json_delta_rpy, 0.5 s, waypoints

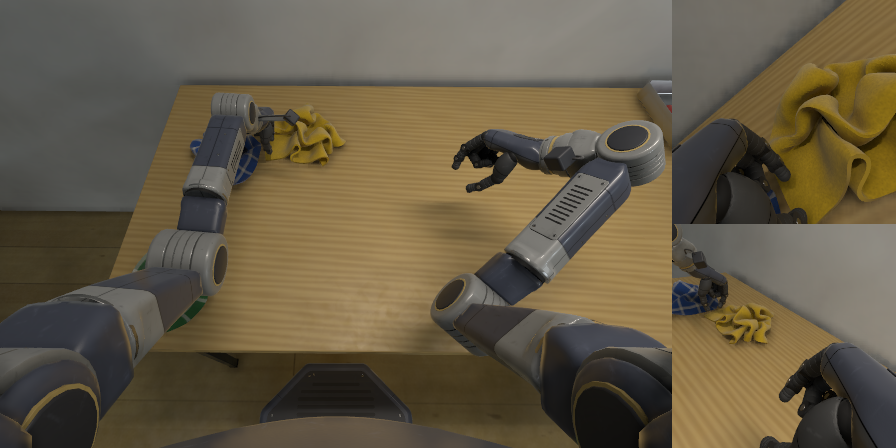R 490 -244 982, -3 45 -89, 90 39 17, 21, tips 15 21 124, 15 72 125, 6 43 75, -10 40 66, -21 39 60. L 705 170 840, 2 -1 -100, -100 3 -2, 16, tips 15 -25 124, 15 -68 125, 6 -43 74, -10 -40 66, -22 -39 60. Base. Head 0 60. Camera 101 0 1479, 49 0 -87, 0 -100 0

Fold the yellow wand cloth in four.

{"right": {"position": {"x": 0.4, "y": 0.0, "z": 0.2}, "rotation": {"roll": -0.1, "pitch": 0.0, "yaw": 0.0}, "thumb": {"thumb_x": -0.1, "thumb_y": -0.1, "thumb_z": 0.0}, "index": {"index_x": -0.3, "index_y": 0.0, "index_z": 0.0}, "middle": {"middle_x": -0.2, "middle_y": 0.1, "middle_z": 0.2}, "ring": {"ring_x": 0.0, "ring_y": 0.0, "ring_z": -0.2}, "little": {"little_x": 0.2, "little_y": 0.0, "little_z": 0.1}}, "left": {"position": {"x": 1.5, "y": -0.1, "z": -11.1}, "grip": 0.17, "thumb": {"thumb_x": 0.1, "thumb_y": 0.2, "thumb_z": 0.0}, "index": {"index_x": -0.4, "index_y": -0.9, "index_z": 0.2}, "middle": {"middle_x": -0.1, "middle_y": 0.0, "middle_z": 0.0}, "ring": {"ring_x": 0.0, "ring_y": 0.0, "ring_z": 0.1}, "little": {"little_x": 0.2, "little_y": 0.0, "little_z": 0.1}}, "base": {"forward": 0.0, "left": -0.1, "turn_left": 0.0}, "head": {"pan": -0.1, "tilt": 0.0}}
